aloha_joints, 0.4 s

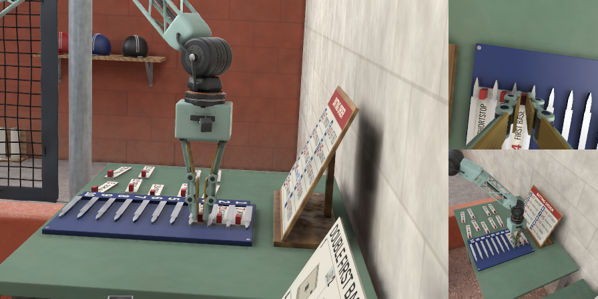R joints 30 58 73 -1 49 -120, 859 -482 47, 0 -1 -100, -100 0 0, 11. Torso joints 143. Camera 1005 -2038 489, -6 98 -19, 100 7 4
[0.524, 1.008, 1.277, -0.012, 0.854, -2.088, 0.06, 0.143]

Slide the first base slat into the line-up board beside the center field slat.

[0.527, 1.010, 1.271, 0.002, 0.864, -2.100, 0.17, 0.143]
